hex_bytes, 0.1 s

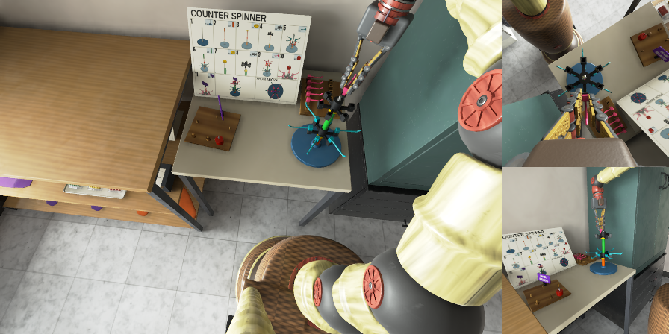R 270 463 467, -14 98 -16, -81 -2 59, 13. Base. Camera 731, 0 91 42, 100 0 0

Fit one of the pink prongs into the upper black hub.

7F97FB845800800800FFF800800800
